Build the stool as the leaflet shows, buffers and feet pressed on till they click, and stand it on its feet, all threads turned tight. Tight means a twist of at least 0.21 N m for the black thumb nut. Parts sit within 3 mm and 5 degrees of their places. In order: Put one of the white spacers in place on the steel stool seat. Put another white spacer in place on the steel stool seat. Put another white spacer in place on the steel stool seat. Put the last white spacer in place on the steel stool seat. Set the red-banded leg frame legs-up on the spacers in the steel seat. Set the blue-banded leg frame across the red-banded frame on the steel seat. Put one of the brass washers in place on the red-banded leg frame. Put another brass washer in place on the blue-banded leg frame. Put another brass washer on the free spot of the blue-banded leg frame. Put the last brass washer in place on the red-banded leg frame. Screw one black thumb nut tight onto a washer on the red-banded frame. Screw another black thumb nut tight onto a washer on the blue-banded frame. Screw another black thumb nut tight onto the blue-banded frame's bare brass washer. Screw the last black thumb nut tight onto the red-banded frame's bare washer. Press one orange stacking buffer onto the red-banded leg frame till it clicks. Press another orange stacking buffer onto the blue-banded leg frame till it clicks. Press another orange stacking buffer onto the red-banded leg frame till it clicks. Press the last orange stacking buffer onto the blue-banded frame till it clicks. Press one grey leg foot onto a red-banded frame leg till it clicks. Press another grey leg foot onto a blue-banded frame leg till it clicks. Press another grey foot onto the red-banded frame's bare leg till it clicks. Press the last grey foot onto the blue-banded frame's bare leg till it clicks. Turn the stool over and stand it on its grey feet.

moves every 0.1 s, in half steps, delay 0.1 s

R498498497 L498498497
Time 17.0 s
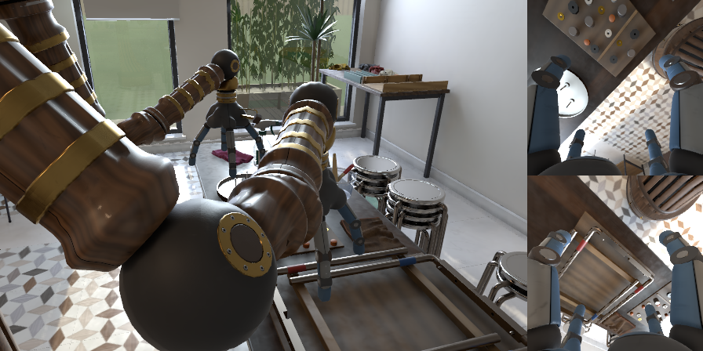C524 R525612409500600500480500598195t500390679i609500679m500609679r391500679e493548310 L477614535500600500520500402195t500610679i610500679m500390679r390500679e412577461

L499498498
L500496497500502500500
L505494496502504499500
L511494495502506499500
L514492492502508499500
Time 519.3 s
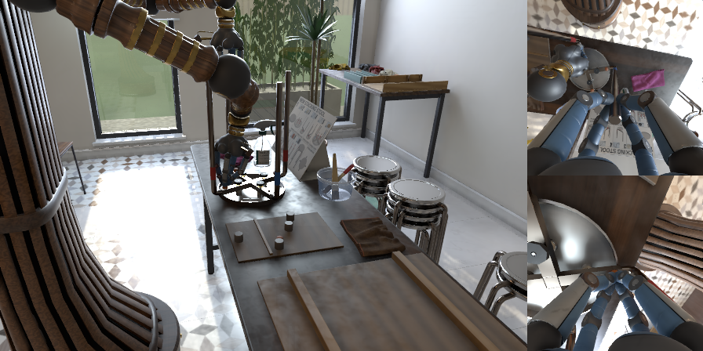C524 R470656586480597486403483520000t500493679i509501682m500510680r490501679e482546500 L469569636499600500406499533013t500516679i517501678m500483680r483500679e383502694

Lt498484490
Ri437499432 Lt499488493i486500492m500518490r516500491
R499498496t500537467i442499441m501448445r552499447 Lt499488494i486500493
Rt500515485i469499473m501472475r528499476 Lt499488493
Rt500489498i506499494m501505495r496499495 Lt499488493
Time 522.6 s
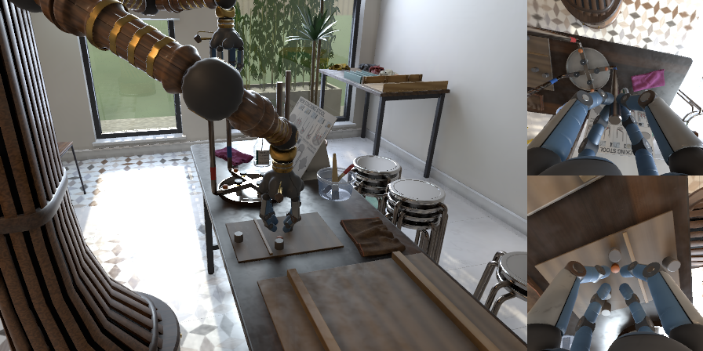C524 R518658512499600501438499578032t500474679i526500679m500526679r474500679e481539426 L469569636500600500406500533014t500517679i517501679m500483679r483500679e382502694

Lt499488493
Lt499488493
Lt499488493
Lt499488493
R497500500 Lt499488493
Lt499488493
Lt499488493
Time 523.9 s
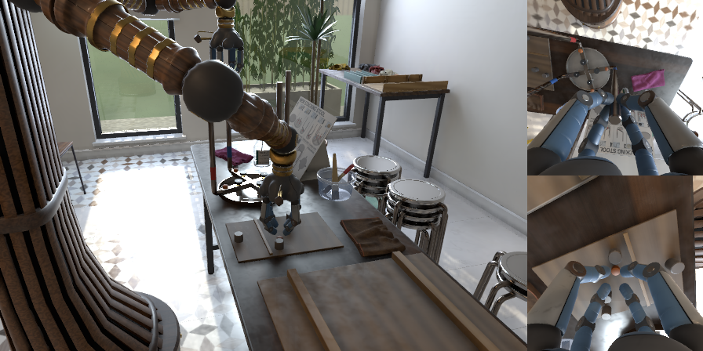C524 R518661512499600500438500578032t500474679i526500679m500526679r474500679e481539427 L469569636500600500406500533014t500516679i517501679m500483680r483500679e383502694

R499534498 Lt499488493
R498524497 Lt499488493
R498516497 Lt499488494
Lt499488494
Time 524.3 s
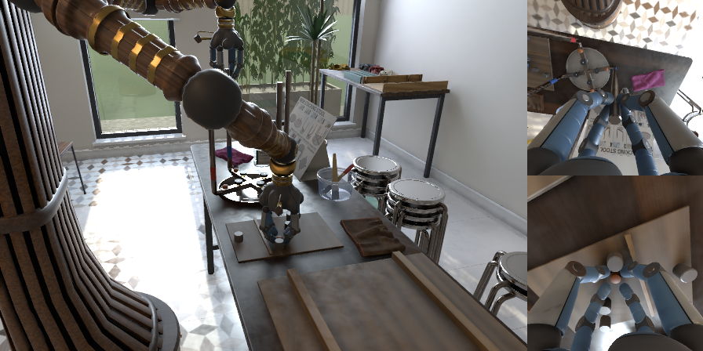C524 R518668512499600500438499578032t500474679i526500679m500526679r474500679e480544430 L469569636500600500406500533014t500517679i517501679m500483680r483500679e383502694

Lt499488494
Lt499488493
Lt499488493
Rt500503500i496500500m500496500r503500500 Lt499488493
R500500500t500509500i491500500m500491500r509500500 Lt499488493
R499502498t500505500i495500499m500496499r504500499 Lt499488493
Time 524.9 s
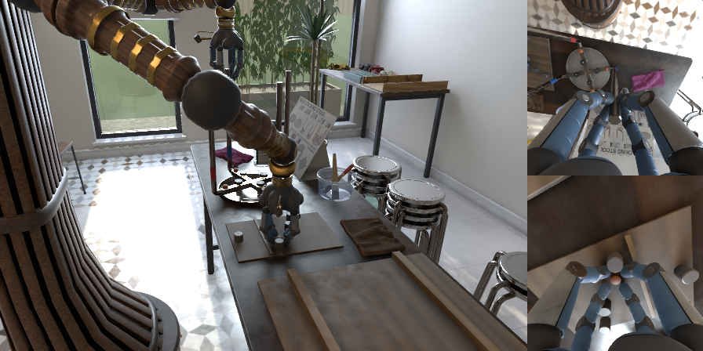C524 R518668512500600500438500578025t500478679i523500679m500523679r477500679e480544430 L469569636500600500406500533014t500516679i517501679m500483680r483500679e383502694

R497502500t500504498i493500497m500493497r508500497 Lt499488493
R497500500t500507496i489500494m500489494r512500494 Lt499488494
Rt500508496i488500494m500488494r512500494 Lt499488494m500517491
Rm500490495r510500495 Lt499488493
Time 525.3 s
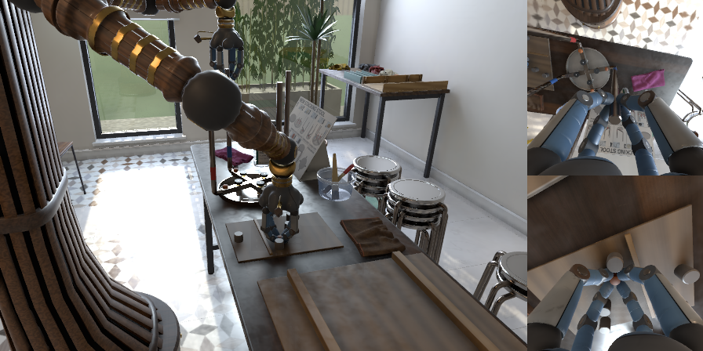C524 R518668512500600500438500578015t500482677i518500677m500517677r483500677e480544430 L469569636500600500406500533014t500516679i517501679m500483680r483500679e383502694

Lt499488493
Lt499488493
R499496498 Lt499488493
R499488498 Lt499488493
R499476498 Lt499488493
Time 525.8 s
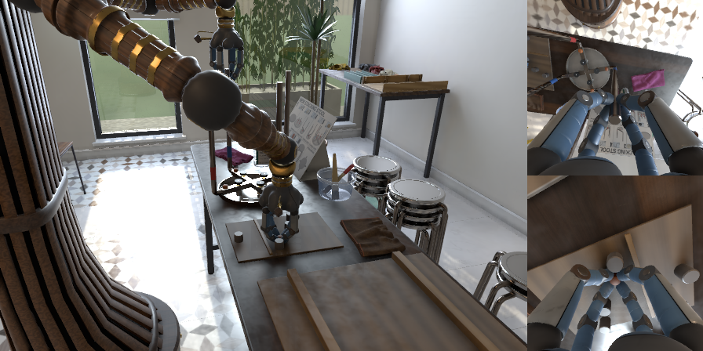C524 R518668512500600500438500578015t500482677i517500677m499517677r483500677e480544430 L469569636500600500406500533014t500516679i517501679m500483680r483500679e383502694

R498462497 Lt499488493
R494454502500504500500 Lt499488493
R475448520500516500500e508482497 Lt499488493
R455448540500530500500e506492505 Lt499488493
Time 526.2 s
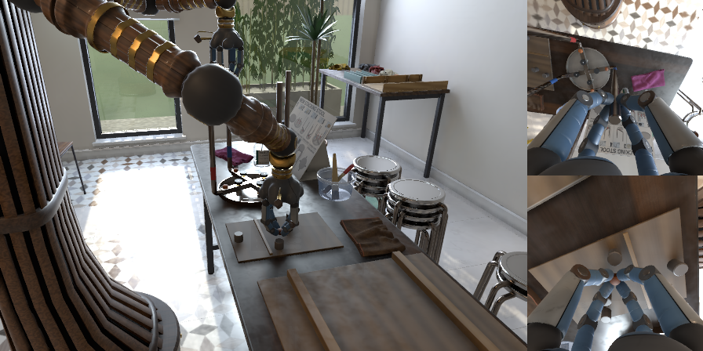C524 R518661512500600500439500579015t500482677i517500677m499517677r483500677e480541427 L469569636500600500406500533014t500516679i517501679m500483680r483500679e383502694

R439462556500542500500e501512519 Lt499488493
R428478564500550500500 Lt499488493
R426486568500552500500 Lt499488493
R428490571501552502500 Lt499488493
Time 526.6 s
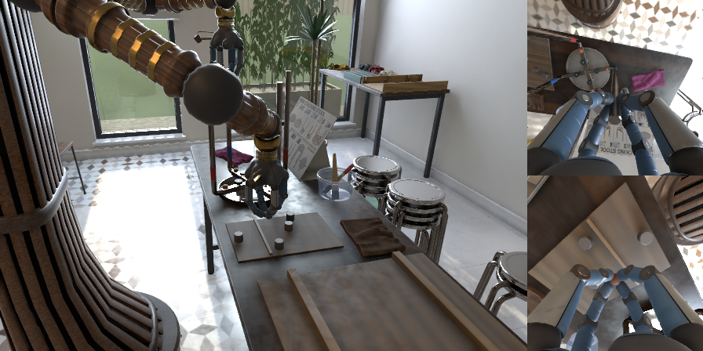C524 R505652524501600500465500594015t500482677i517500677m499517677r483500677e480542430 L469569636500600500406500533014t500516679i517501679m500483680r483500679e383502694

R432492576501548502500e492546555 Lt499488493
R437492580500544500500e498542566 Lt499488493
R450492588500538500500e499540577 Lt499488493
R466494593500530500500e500534586 Lt499488493
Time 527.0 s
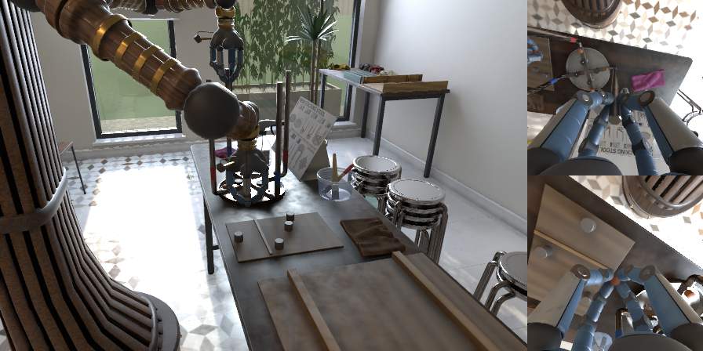C524 R490650541500600500502500600015t500482677i517500677m499517677r483500677e478553441 L469569636500600500406500533014t500516679i517501679m500483680r483500679e383502694

R486496597500518500500i490499495m501491495r510501495e506518594 Lt499488493
R501498598500508500500e510506599 Lt499488493
R513494597e510496603 Lt499488494
R518490598500500497500e510488606 Lt499488494
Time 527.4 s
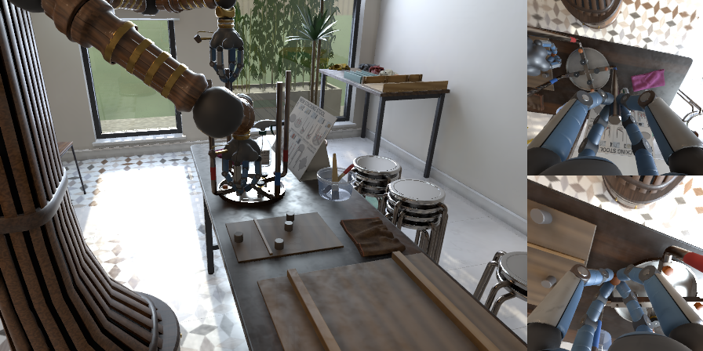C524 R486649563500600499518501598015t500482677i517500677m500517677r483500677e479557461 L469569636500600500406500533014t500516679i517500679m501483680r483500679e383502694

R520484596498500494500e508480610 Lt499488493
R525480590494500492500e506474614 Lt499488493
R546486568486500488500e503466614 Lt499488493
R562498534481500484500e496466601 Lt499488493
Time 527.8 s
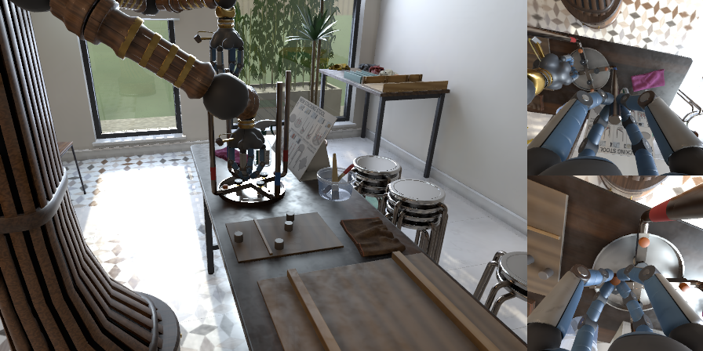C524 R492647586504600494519505598015t500482678i518500677m500517677r483500677e481551492 L469569636500600500406500533014t500516679i517500679m501483680r483500679e383502694

R565514491481498484500e495478555 Lt499488493
R559528455486498488500e499494516 Lt499487493i484500491m499519489r517500490
R545528450494500492500 Lt498486492i482500490m499521488r519500489
R529520462499500496500 Lt498485491i480500488m499523486r521500487
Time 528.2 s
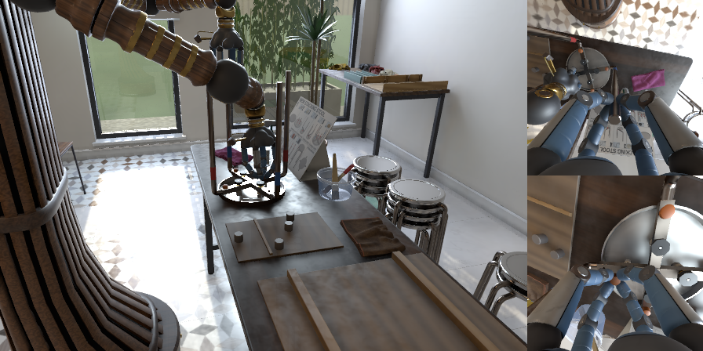C524 R506651583513597481519516597015t500482678i518500677m500517677r483500677e481549498 L469569636500600500406500533013t500516679i517500679m500483680r483500679e383502694

R510510480 Lt499488493i486500492m500517490r516500491
R503502493 Lt499488493
R499498498499500498500 Lt499488493
Lt499488493
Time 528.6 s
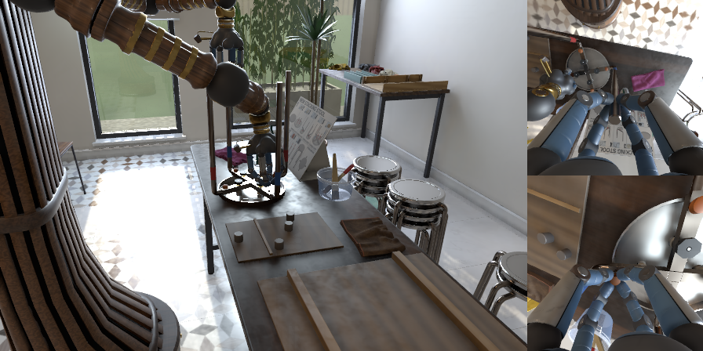C524 R509653580514597481520516597015t500482678i518500677m500517677r483500677e481549496 L469569636500600500406500533014t500516679i517500679m501483680r483500679e383502694

R499500498 Lt499488493
R500512497 Lt499488494
R500522497 Lt499488493
R500520497 Lt499488493
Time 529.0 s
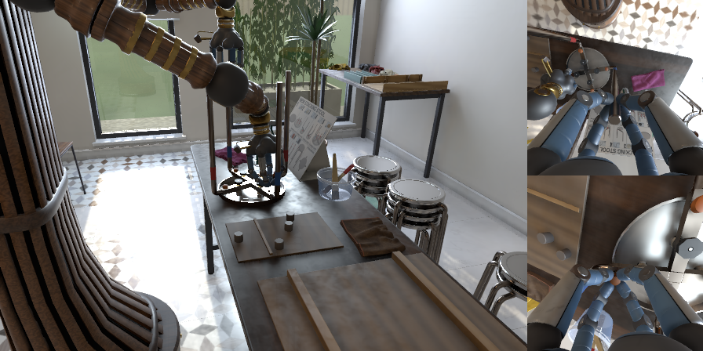C524 R509654580514597480520517597015t500482678i518500677m500517677r483500677e480550497 L469569636500600500406500533014t500516679i517500679m501483680r483500679e383502694

R499512496 Lt499488493
R500506493 Lt499488493
R501502492 Lt499488493
R501502494 Lt499488493
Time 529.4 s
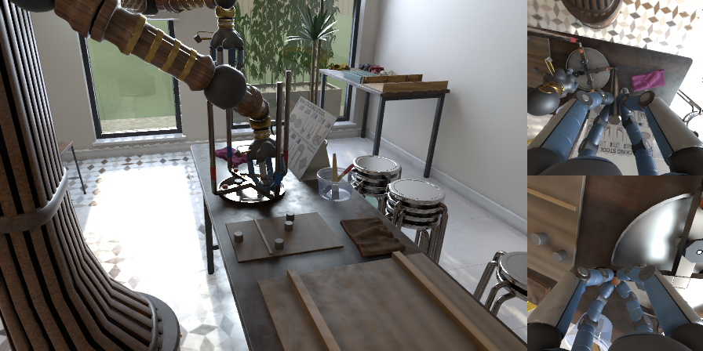C524 R510658579514597480520517597015t500482677i518500677m500517677r483500677e479551498 L469569636500600500406500533014t500516679i517500679m501483680r483500679e383502694

R499502498 Lt499488494
R499502498 Lt499488494
Lt499488493
Ri490500495m500491496r510499495 Lt499488493
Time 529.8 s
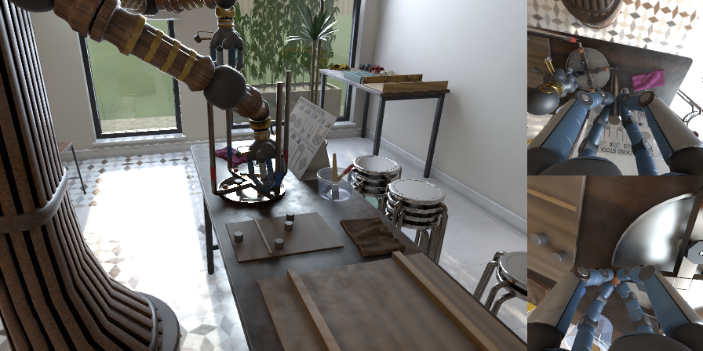C524 R510658579514597480520517597015t500482678i518500677m500517677r483500677e479552498 L469569636500600500406500533014t500516679i517500679m501483680r483500679e383502694

Lt499488493
Rt500504498i493500497m500494498r507500497 Lt499488493
Rt500501499i498500499m500498499r502500499 Lt499488493
R499498498t500499500i501500500m500501500r500501500 Lt499488493
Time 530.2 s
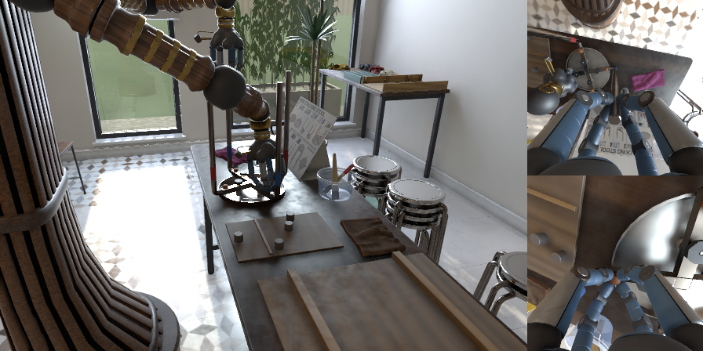C524 R510658579514597480520517597015t500482678i518500677m500517678r483500678e479552498 L469569636500600500406500533014t500516679i517500679m501483680r483500679e383502694

R499496498t500499500i502500500m500502500r499501500 Lt499488493
R499494498t500499500i502500500m500502500r498501500 Lt499488493
R498488497t500498499i502500499m500503499r498500499 Lt499488493
R498480497t500496500i504500500m500504500r496500500 Lt499488493
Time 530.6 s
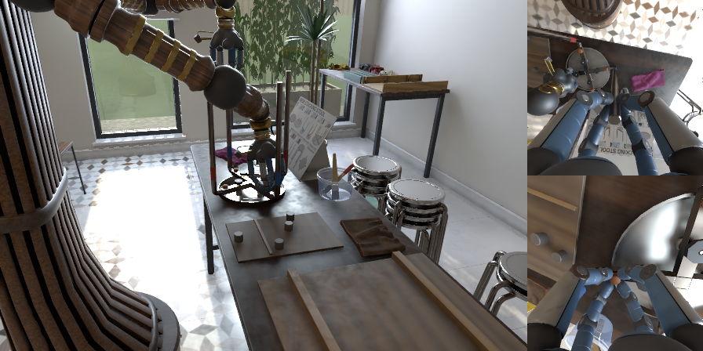C524 R510658579514597480520517597019t500480678i520500678m500519678r481500678e479551498 L469569636500600500406500533014t500516679i517500679m501483680r483500679e383502694

R498478497t500496500m500504500r495500500 Lt499488493
R499480498t500496501i504500501m500504501r495500501 Lt499488493
Ri503500501m500503501 Lt499488494
Rm500503501r498500501 Lt499488494
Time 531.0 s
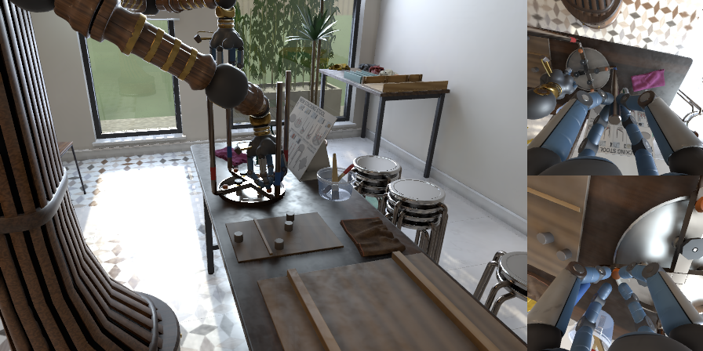C524 R510654579514597480520517597028t500476678i524500678m500523678r476500678e480550496 L469569636500600500406500533014t500516679i517500679m501483680r483500679e383502694

R498498497 Lt499488493
Lt499488493
Rt500503500i498500500m500498500r503500500 Lt499488493
Rt500504500i496500500m500496500r505500500 Lt499488493
R499496498t500504500 Lt499488493
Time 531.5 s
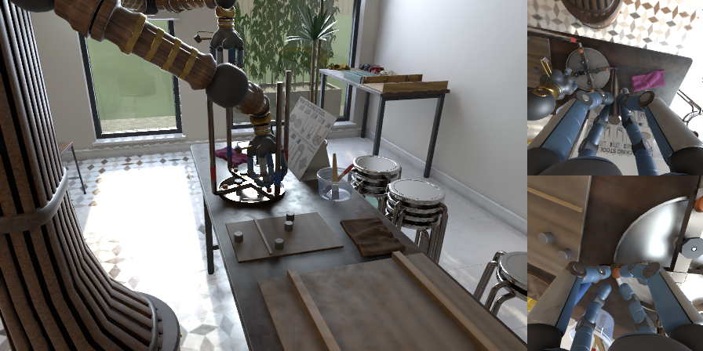C524 R510654579514597480520517597029t500476678i525500678m500525679r476500679e480550496 L469569636500600500406500533014t500516679i517500679m501483680r483500679e383502694

Rt500504500i496500500m500496500r505500500 Lt499488493
R498498497t500504500i496500500m500496500r505500500 Lt499488493
Rt500504500i496500500m500496500r505500500 Lt499488493m499518490
Rt500504500i496500500m500495500r505500500 Lt499488493
